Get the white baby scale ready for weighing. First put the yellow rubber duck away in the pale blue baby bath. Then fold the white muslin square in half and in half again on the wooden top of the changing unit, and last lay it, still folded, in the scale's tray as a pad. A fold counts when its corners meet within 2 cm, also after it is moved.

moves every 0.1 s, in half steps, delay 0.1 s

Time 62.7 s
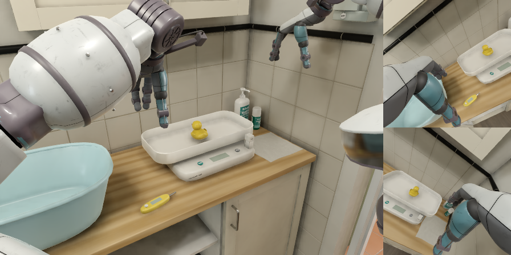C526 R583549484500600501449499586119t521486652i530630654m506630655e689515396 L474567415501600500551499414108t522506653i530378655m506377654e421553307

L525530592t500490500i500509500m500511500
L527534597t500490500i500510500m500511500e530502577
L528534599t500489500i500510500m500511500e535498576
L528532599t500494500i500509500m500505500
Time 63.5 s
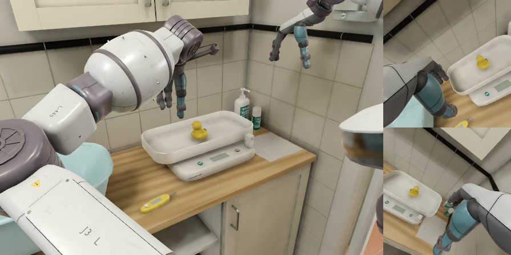C526 R583549484500600501449499586119t521486652i530630654m506630655e689515396 L484580455501600499551498414073t521489653i530395655m506395654e436556340

L528532599t500497500i500502500m500502500e552508569
L528532599t500501500e556508569
L526534599
L526534600
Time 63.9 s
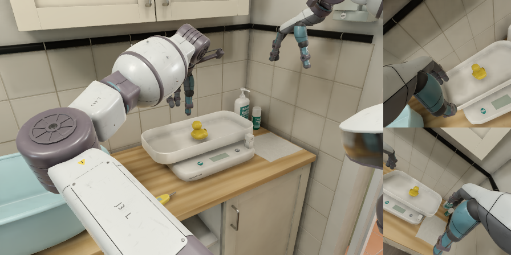C526 R583550484500600501449499586119t521486652i530630654m506630655e689515396 L490587475501600498551498414069t521487653i530397655m506397655e448558355

L528532601504502501500
L528534601
L528534599e581512565
L528536599
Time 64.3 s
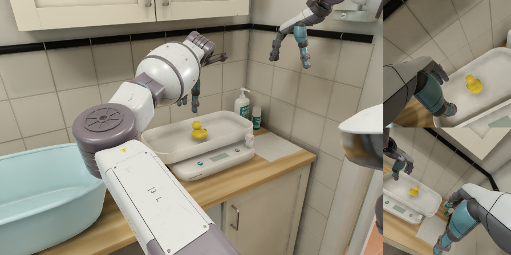C526 R583549484500600501449499586119t521486652i530630654m506630655e689515396 L496594496501600499550499413069t521487653i530397655m506397655e464561369

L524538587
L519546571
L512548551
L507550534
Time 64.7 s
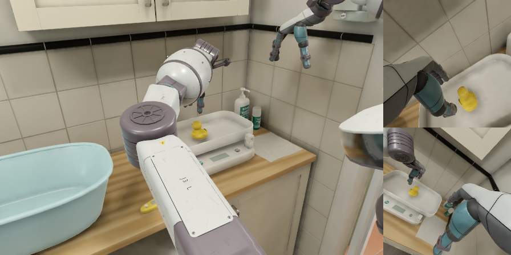C526 R583550484500600501449499586119t521486652i530630654m506630655e689515396 L500603511500600499550499413069t522487653i530397655m506397655e479566379

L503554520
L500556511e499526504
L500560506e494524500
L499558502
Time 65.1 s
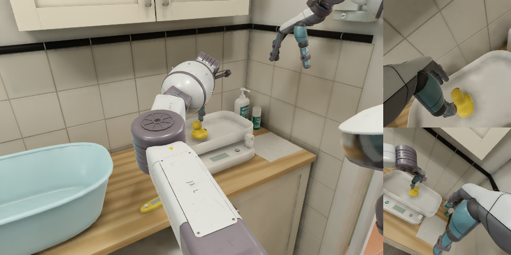C526 R583549484500600501449499586119t521486652i530630654m506630655e689516396 L501615514500600500550500414069t521487653i530397655m506397655e481572381

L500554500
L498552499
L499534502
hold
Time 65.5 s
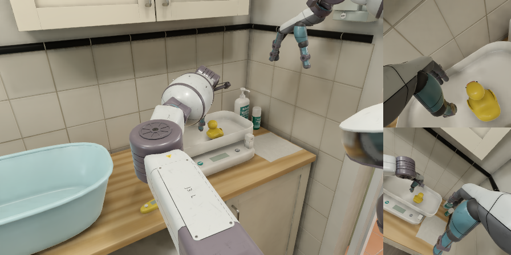C526 R583549484500600501449499586119t521486652i530630654m506630655e689515396 L500625514500600500550500414069t521487653i530397655m506397655e480577381

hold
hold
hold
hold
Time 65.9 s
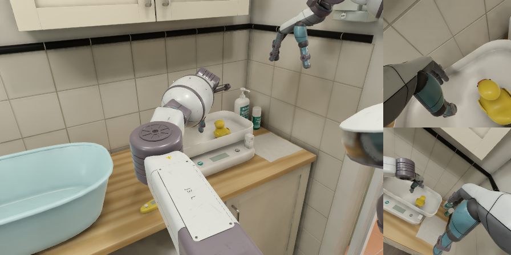C526 R583549484500600501449499586119t521486652i530630654m506630655e689515396 L501625514500600500550500413069t521487653i530397655m506397655e479578381

L508484501
L521466501
L542452502
L559452502e536468513
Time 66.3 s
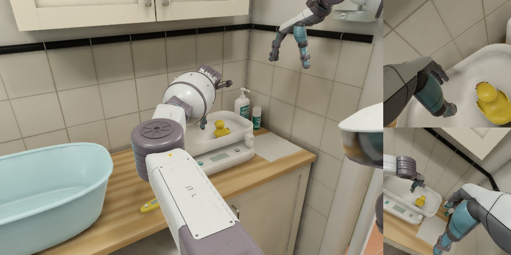C526 R583549484500600501449499586119t521486652i530630654m506630655e689515396 L505619515500600500550500414069t521487653i530397655m506397655e482575382

L577464504e544472514
L583480506e551480518
L583496504
L571504504
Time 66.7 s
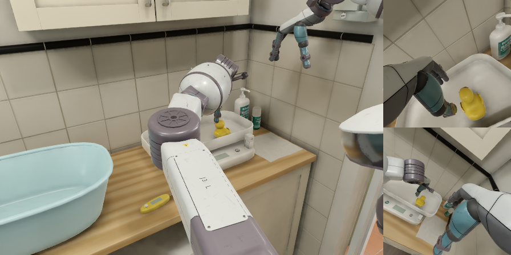C526 R583549484500600501449499586119t521486652i530630654m506630655e689515396 L521614516500600500550500414069t522487653i530397655m506397655e492571385

L548524502
L523540502
L504548501
L500544500
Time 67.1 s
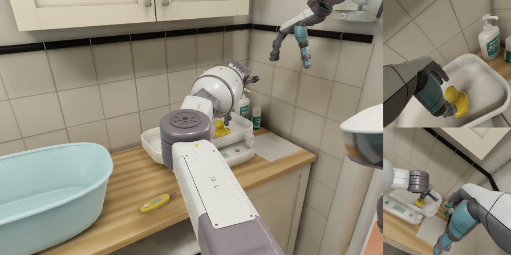C526 R583549484500600501449499586119t521486652i530630654m506630655e689515396 L528621516500600500550500413069t522487653i530397655m506397655e495574387

L500528500
hold
hold
hold
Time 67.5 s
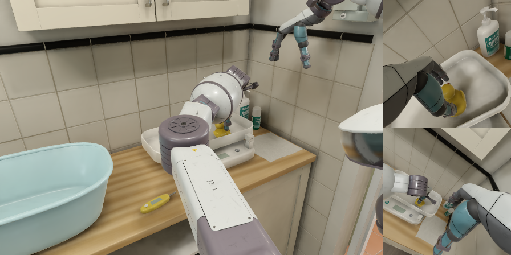C526 R583549484500600501449499586119t521486652i530630654m506630655e689515396 L528624516500600500550500413069t522487653i530397655m506397655e494576387

Lt500499500i500501500m500502500
Lt500495500i500504500m500505500
L500502500i500504500m500505500
Lt500496500i500504500m500505500
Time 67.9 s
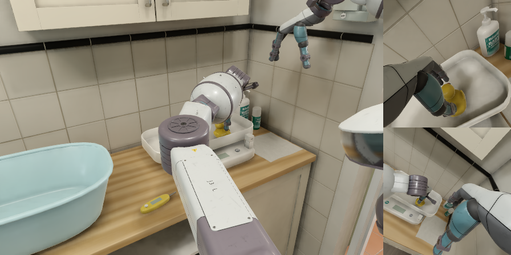C526 R583549484500600501449499586119t521486652i530630654m506630655e689515396 L528624516500600500550500413062t522483653i530400655m506401655e494576387

Lt500496500i500505500m500505500
Lt500496500i500505500m500505500
Lt500496500i500506500m500505500
Lt500496500i500506500m500505500
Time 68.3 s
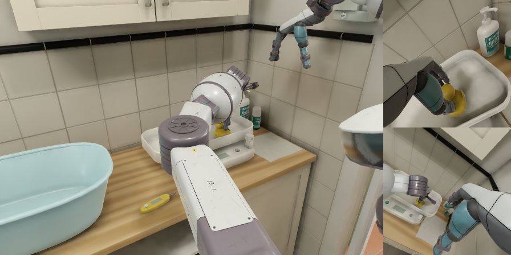C526 R583549484500600501449499586119t521486652i530630654m506630655e689515396 L528624516500600500550500413052t522479653i530406655m506407655e494577387

Lt500496500i500506500m500505500
Lt500496500i500506500m500505500
Lt500496500i500507500m500505500
Lt500501500i500501500m500505500
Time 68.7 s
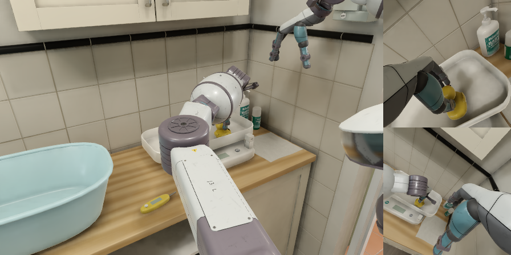C526 R583549484500600501449499586119t521486652i530630654m506630655e689515396 L528624516500600500550500413043t522476654i530412655m506413655e494577387

Lt500498499i500503499m500500499
Lt500493499i500505499m500500499
Lt500489498i500507498m500501499
Lt501489499
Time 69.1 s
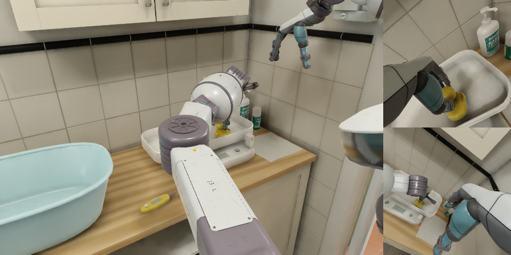C526 R583549484500600501449499586119t521486652i530630654m506630655e689515396 L528624516500600500550500413042t521476653i530413655m506414654e494577387

Li500507499m500503500
Li500507499
L498498499
L499484497
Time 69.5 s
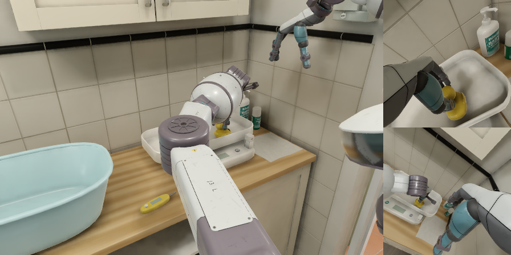C526 R583549484500600501449499586119t521486652i530630654m506630655e689515396 L527624516500600500550500413041t521475653i530413655m506414655e494576387

L498464495
L497444490e495466496
L498434489e496458494
L500438489
